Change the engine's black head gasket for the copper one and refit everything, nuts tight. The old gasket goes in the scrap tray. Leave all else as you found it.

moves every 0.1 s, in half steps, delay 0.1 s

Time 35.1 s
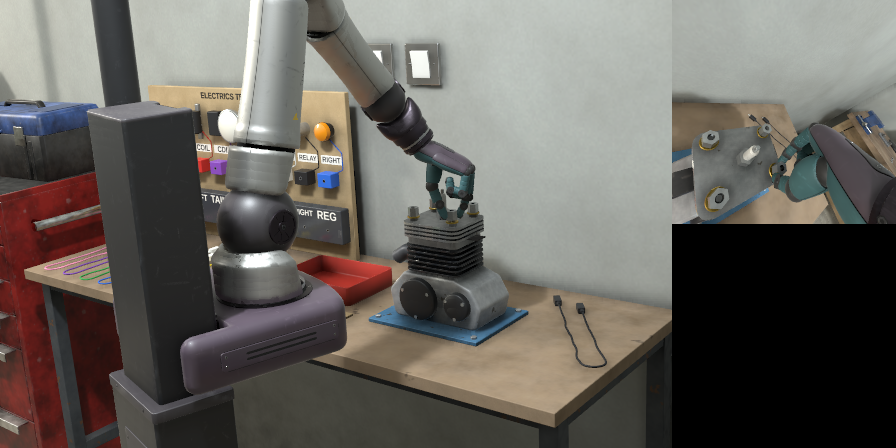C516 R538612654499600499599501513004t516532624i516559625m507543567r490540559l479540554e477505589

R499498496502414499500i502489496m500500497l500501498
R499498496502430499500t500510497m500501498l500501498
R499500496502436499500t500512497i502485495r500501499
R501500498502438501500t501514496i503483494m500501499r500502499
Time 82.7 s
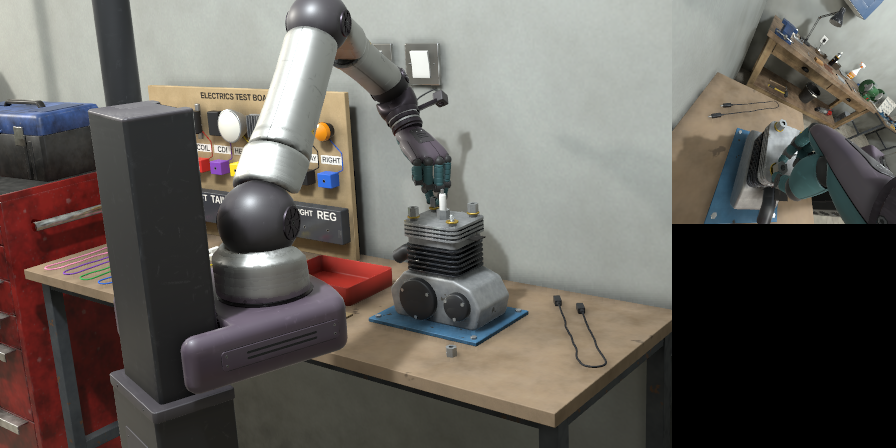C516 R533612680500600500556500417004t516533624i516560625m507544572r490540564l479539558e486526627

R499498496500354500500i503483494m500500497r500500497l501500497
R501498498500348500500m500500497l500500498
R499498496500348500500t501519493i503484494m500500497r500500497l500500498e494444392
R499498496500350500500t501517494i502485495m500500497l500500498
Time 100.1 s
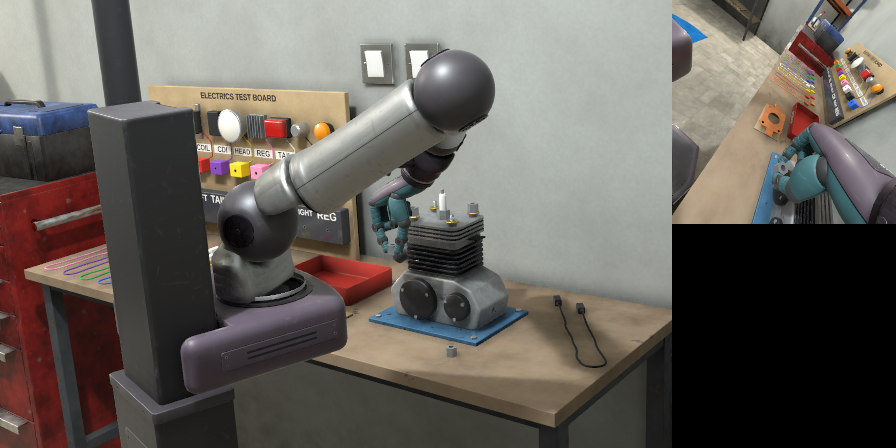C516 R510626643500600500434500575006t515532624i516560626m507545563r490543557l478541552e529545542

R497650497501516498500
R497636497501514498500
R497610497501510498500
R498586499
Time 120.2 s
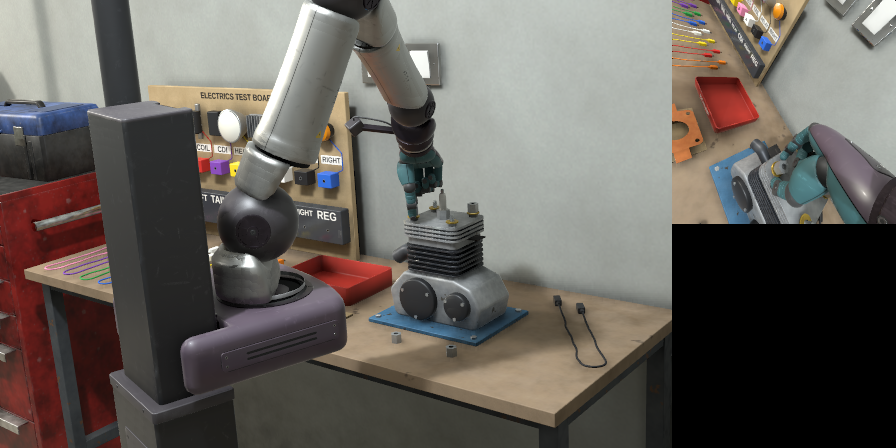C516 R522613667499600499521501598016t515525624i515568626m506543574r490540566l478539559e497510572

R499492498501572498500
R499492498501566498500e411482548
R498494499502564499500e430490539
R499496496502568499500
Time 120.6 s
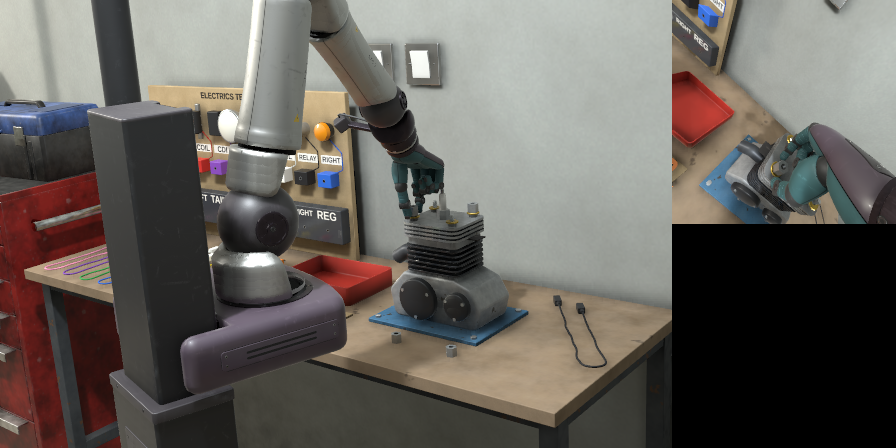C516 R522613667500600499557501582016t515525624i515568626m506543574r490540566l478539560e479505582

R501496498500578500500
R501496498501586498500
R502496499499596498500
R502498499501612498500
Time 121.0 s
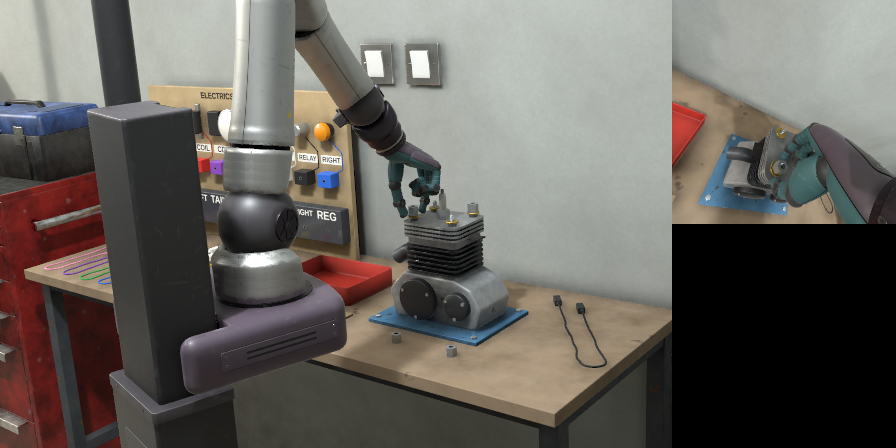C516 R522613667499600499585501552016t515525624i515568626m506543574r490540566l478539560e472504588

R502496499499628498500
R499498498499638498500
R497500497499642498500
R495500497500642500500
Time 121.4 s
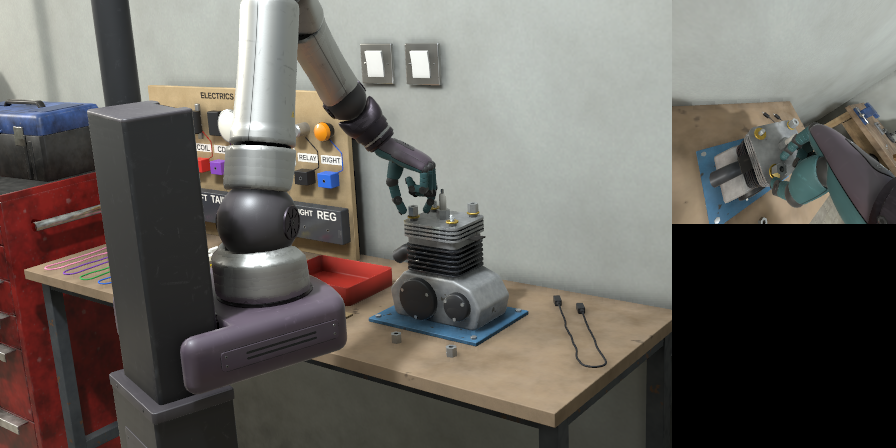C516 R522612667500600500599500486016t515525624i515568626m506543574r490540566l478539560e472507599

R495502497500644500500
R495500497499644502500
R495502497499626502500t500504500i500494500
R495500497499586502500
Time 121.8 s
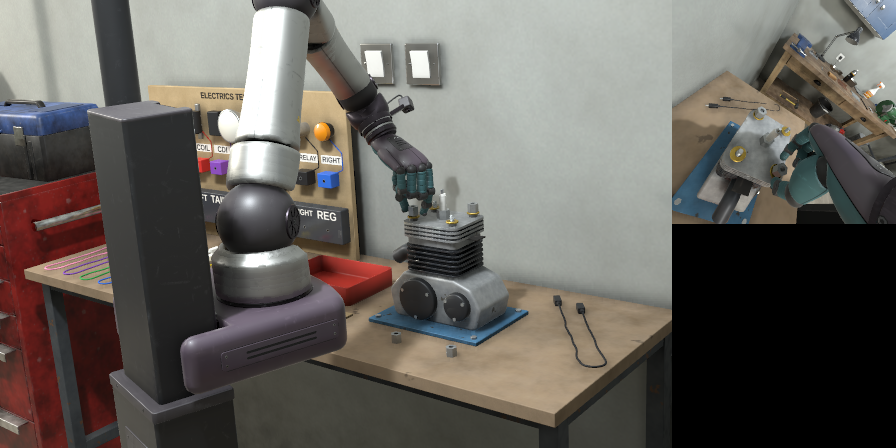C516 R522612667501600500561500420016t515525624i515568626m506543574r490540566l478539560e475514615

R495500497499542502500t500504500i500494499
R497500497501508502500t500504500i500496499
R498500499501478502500i500497500
R499500498501436502500t500503500
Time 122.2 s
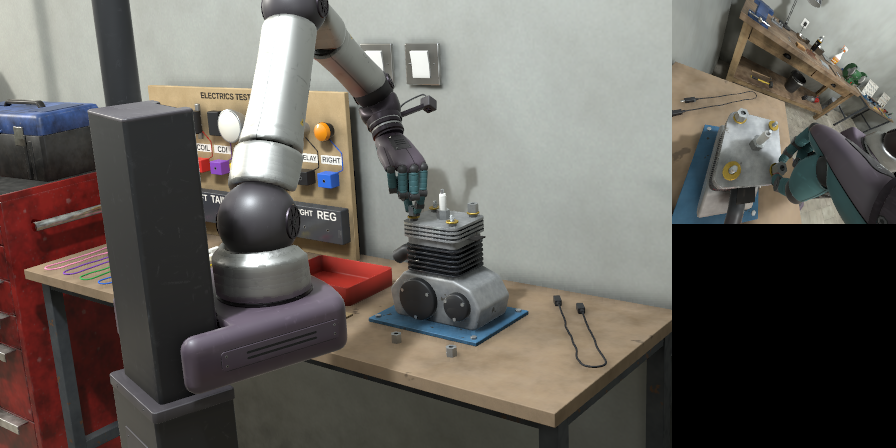C516 R522613667500600500538500408007t515530624i516561625m506543574r490540566l478539560e478518621

R499500498500398500500t500504499i500496499
R499498496500372500500t501511497i502489496m500500497r500500497l501500498
R499498496500360500500t501517494i503482493
R499498498500358500500t501518494i503483493m500500497r500500497l501500497
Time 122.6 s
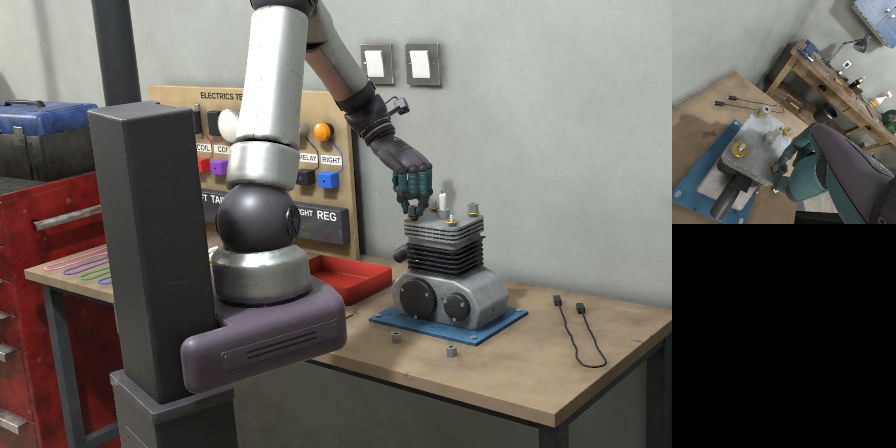C516 R522613667500600500579500439005t515532624i516560625m507544573r490540564l479539559e474513614

R499498498500356500500t501519493i503482493m500500497r500500497l501500497
R499496496502358499500m500500497r500500497
R499496496502364499500m500500497r500500497l500500498
R499496496502382499500m500500497r500500497l500500498
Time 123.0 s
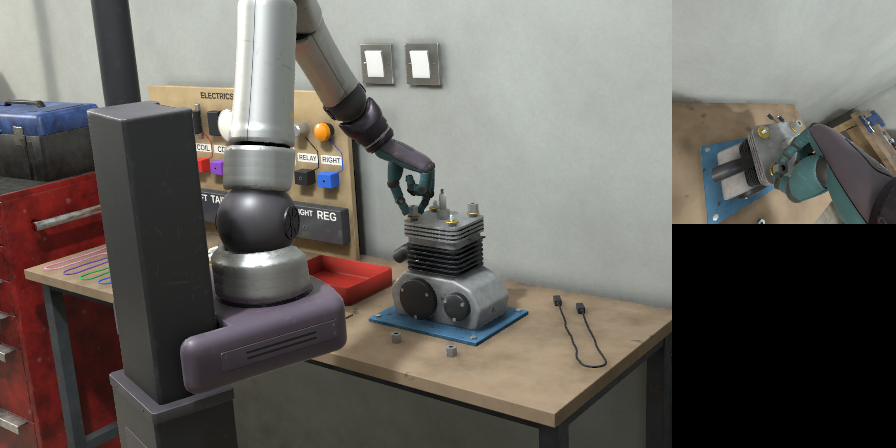C516 R522613668499600499599501513004t515533624i516559625m507544569r490540561l479539555e471506598

R499498496502400499500
R499498496502414499500m500500497r500501497l500501498
R499498496502424499500
R501498496502430499500t502517494m500500497l500501498
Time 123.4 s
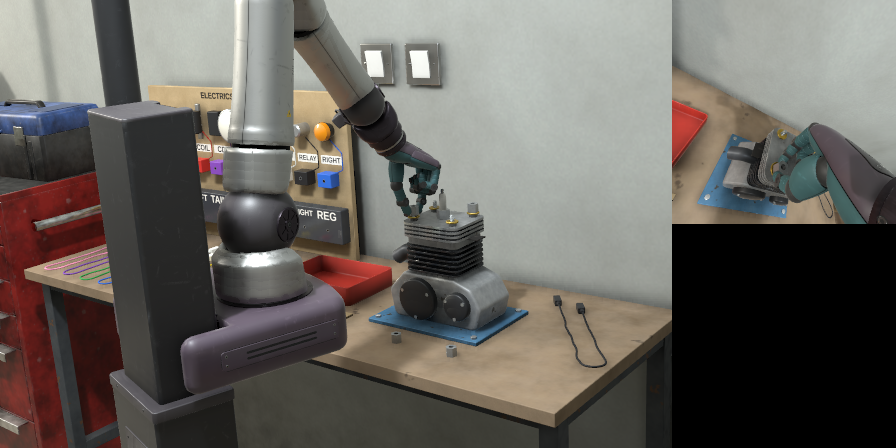C516 R522613668500600499577501564003t515534623i516560625m507544566r490541558l479540553e471504588

R501498496502436499500
R501498496502440501500m500501498r499501499l500501499
R501498498501438502500e577514457
R501498498501430502500
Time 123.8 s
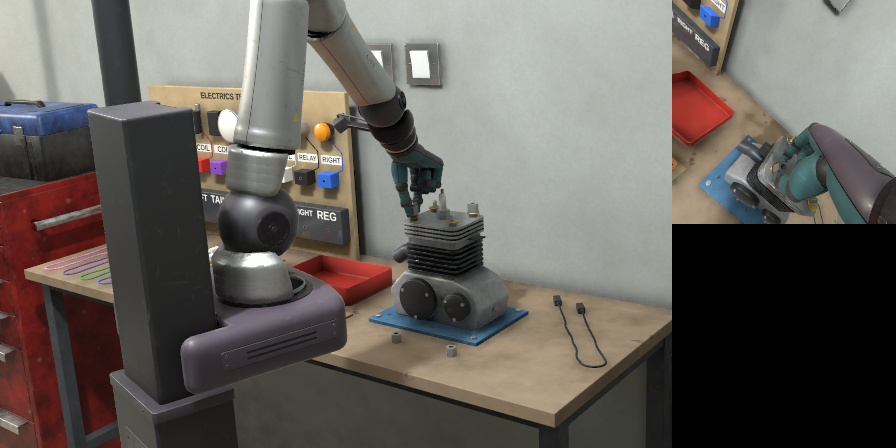C516 R522613667501600499549500587004t515534623i516560625m507545563r490541556l478541551e478504583

R499498498501420502500r500502499e615534443
R499496498503412503500
R499496498503396503500
R499496498503380503500
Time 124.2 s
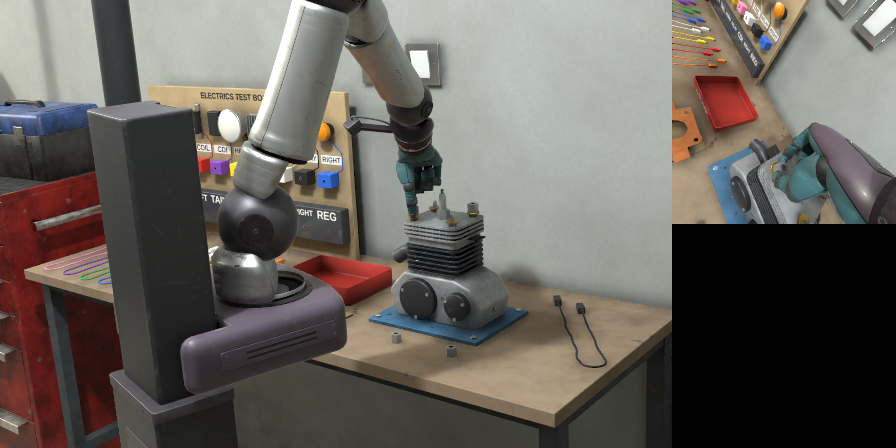C516 R522613668501600499508501600004t515533623i516560625m507545563r490543556l478542551e494509574

R499496498503366503500
R499496498503360503500
R499496498501358502500
R499496498501358502500
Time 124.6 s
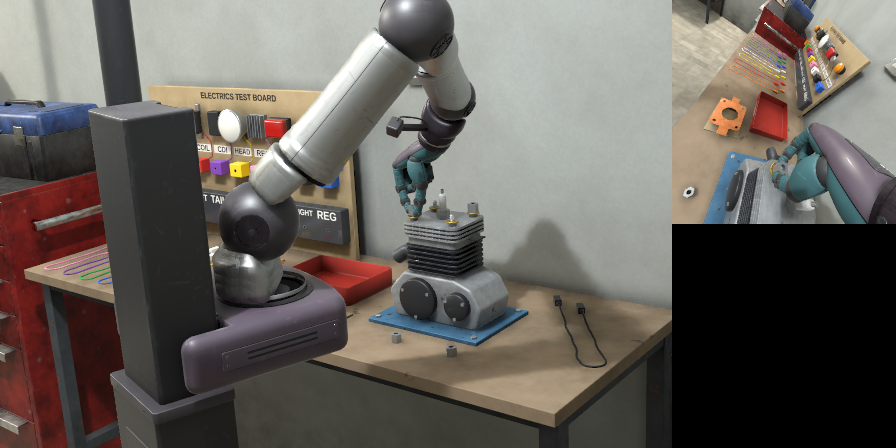C516 R522613668500600500441500580004t515533624i516560625m507545563r490543556l478542551e519525568

R499496498500358500500
R499498498500362500500
R499498498498396501500
hold
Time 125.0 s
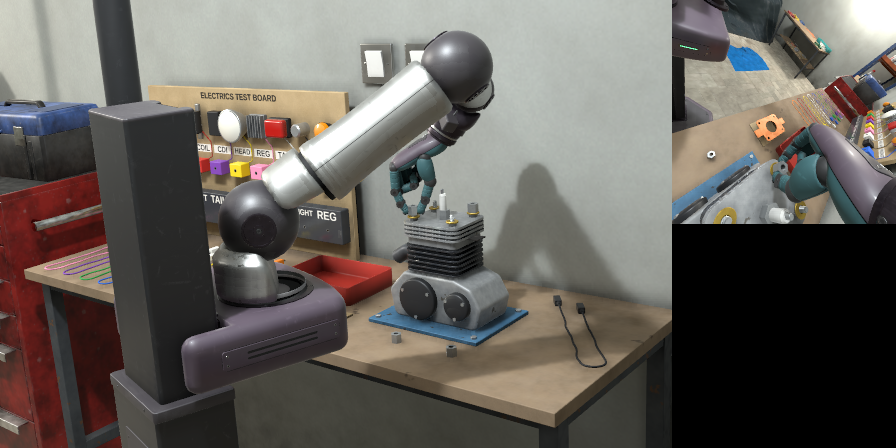C516 R522613668501600501401500516004t516533624i516560625m507545563r490543556l478542551e533541579

R499496498498476501500
hold
hold
hold
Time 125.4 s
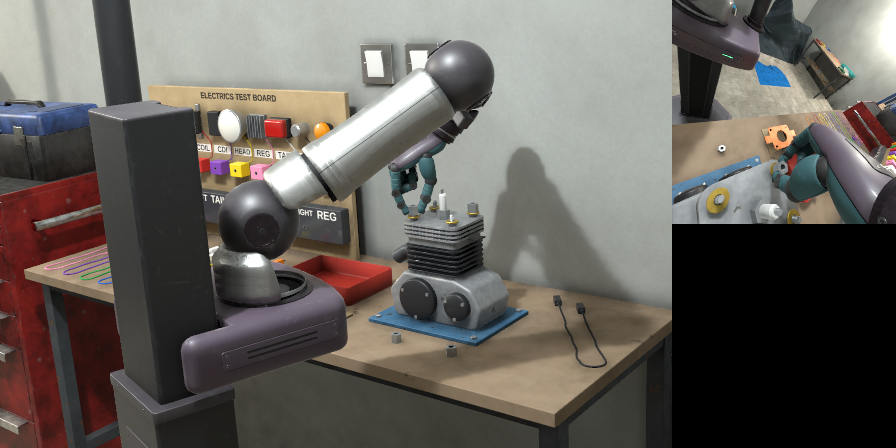C516 R522613668500600500400500499004t516533624i516560625m507545563r490543555l478542551e535545586

Rt500510497i502489496
R499498498500502500500t500501500i500499500
R499498498500506500500t500498500i500502500
R499498498500518500500t500496500i500504500
R499498498500554500500t500495500i500506500m500500502r500499502l500499502
R499498498500592500500t500495500m500499505r500498504
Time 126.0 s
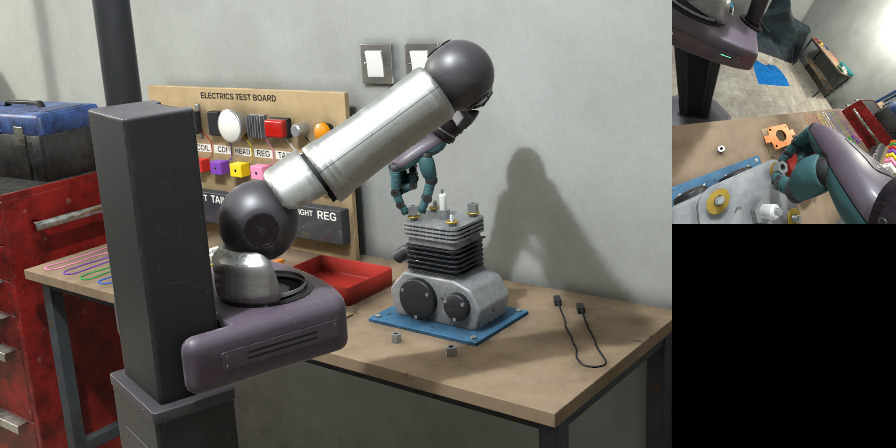C516 R522613668500600500400500502008t516531624i516563625m507545563r490543556l478542551e535545586

R499498496500624500500m500500506r500497505l501498505
R499498496502638499500m499500506r500499506l501499503
R499498496502644499500m499500503
R499500498502644499500m500500502r500500503l500500502
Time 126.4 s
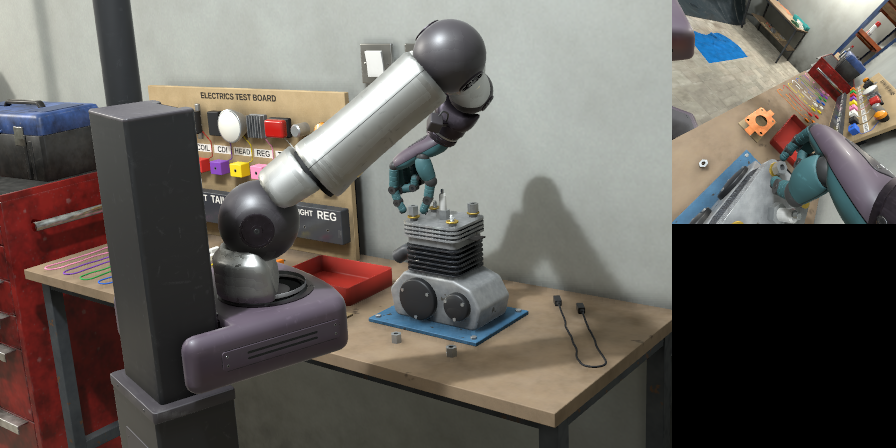C516 R522612668500600499416501555015t515526624i515568625m507544569r490540561l479540556e529535573

R499500498502644499500m500500502r500500502
R501502496500642500500m500500502r500500502
R501500496502624499500m500500502r500500502l500500502
R501498496502606499500m500500502
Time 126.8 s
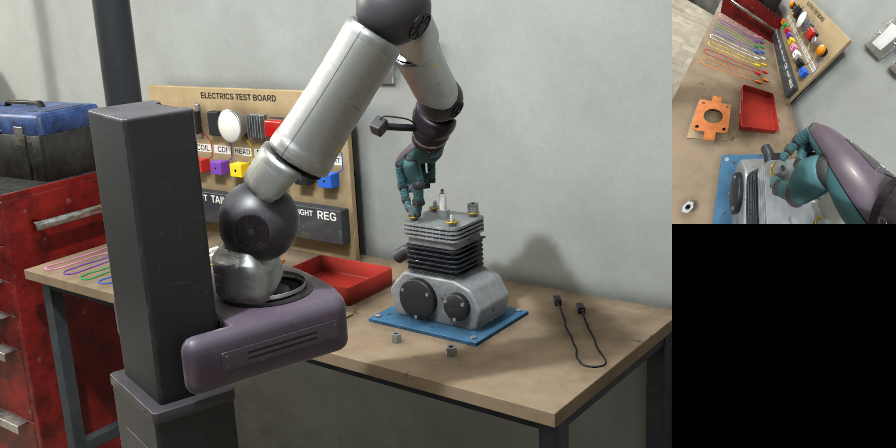C516 R522613668500600499479501598015t515526624i516568626m506544571r490541564l478539557e509517569

R501498498501588498500m500500502e365446559
R501496498501580498500l501500501
R499496498501572498500e396474552
R498494499502566499500
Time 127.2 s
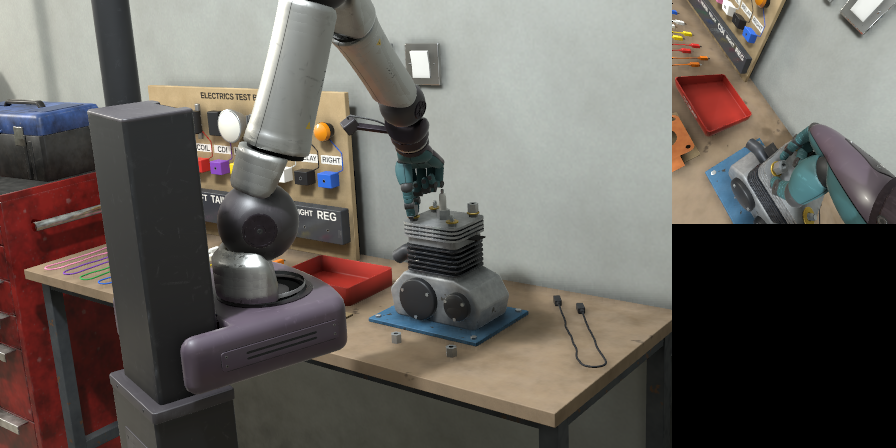C516 R522613667500600499533501594015t515526624i516568626m506544574r490541566l478539559e487506578

R499494498502562499500e433490534
R499494498502562499500
R499496496500568500500
R499496496499578498500
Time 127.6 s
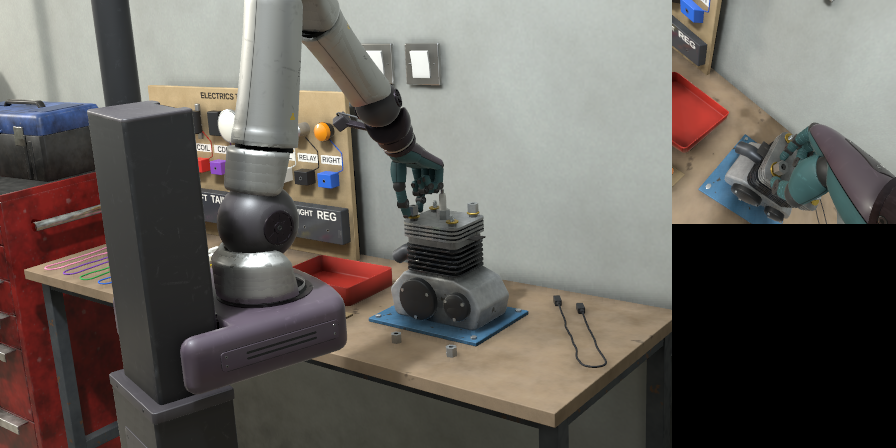C516 R522613667499600500564501577015t515526624i516568626m506544574r490541566l479539559e474504585

R501496498501586498500
R502496499501600498500
R502496499501616498500
R500498500499632498500
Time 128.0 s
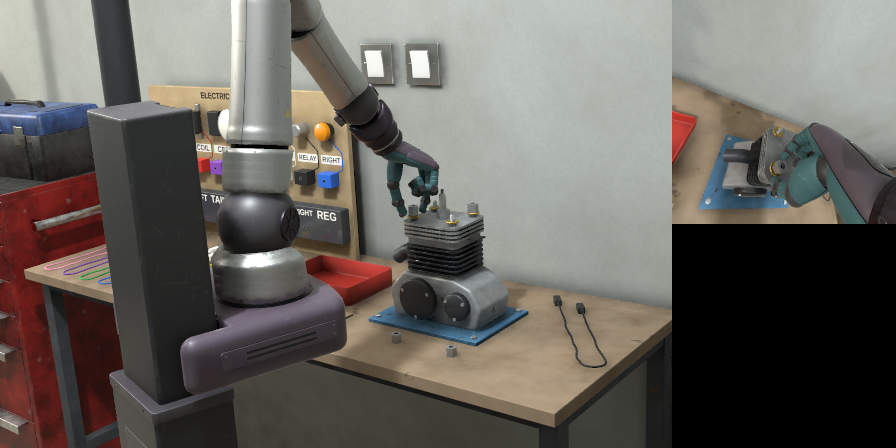C516 R522613667499600500591501542015t515526624i516568626m506544574r490541566l479539559e469504591

R498498499499640498500
R497500497499644498500
R497500497500644500500
R495502497500644500500
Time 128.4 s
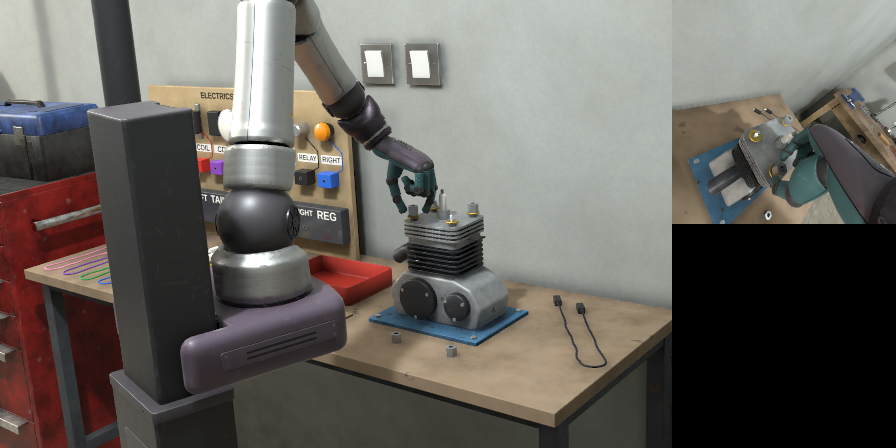C516 R522612667500600500596500471015t515526624i516568626m506544574r490541566l479539559e470509605

R495502497501644502500e538558596
R496502499499620502500t500503501i500495500
R498500499499578502500
R498500499499534502500t500504500i500495500
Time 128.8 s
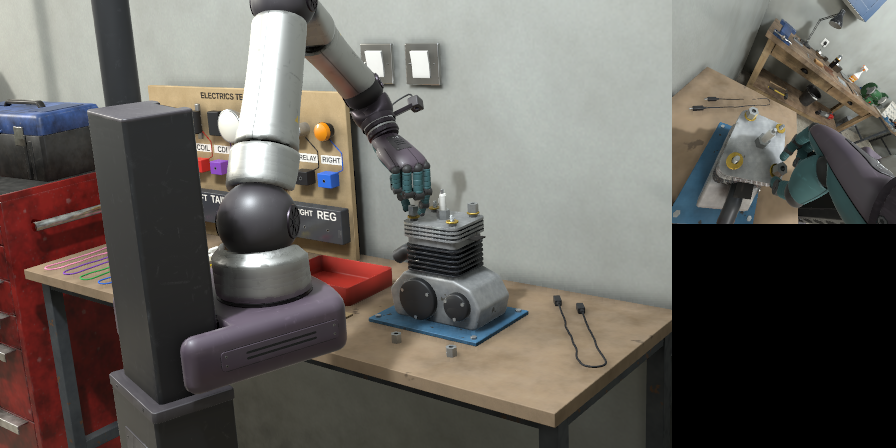C516 R522612667501600500548500412014t515526624i516567626m506544574r490541566l479539559e475517620

R497500497501504502500t499505500i500496500
R497500497501470502500t500502499i500498499
R499498496501426502500t500508498i501492498m500500499r500500499l500500499
R499498496501390502500t501515495i502485495m500500497r500500497l500500497
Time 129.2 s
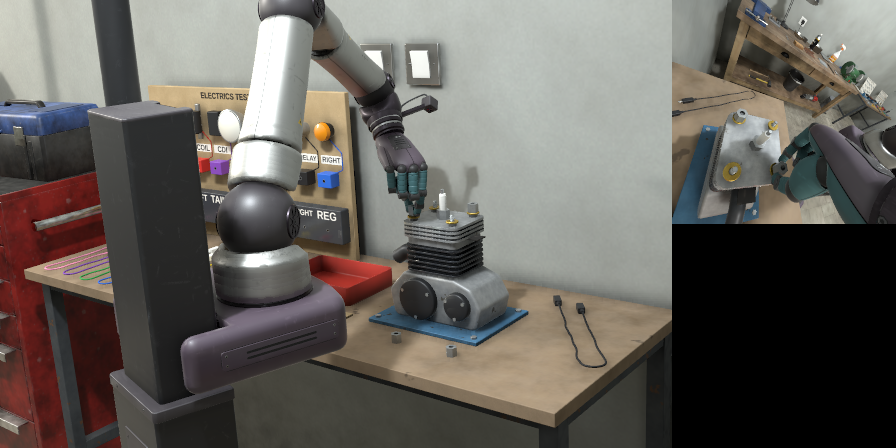C516 R522612667500600500538499407007t515531624i516562626m506544574r490541566l479539559e476518622

R499498496500366500500t501519494i503481493
R499498498500360500500t501519494m500500497r500500497l501500497
R499498498500356500500m500500497r500500497l501501498
R499498498500356500500m500500497l501501498
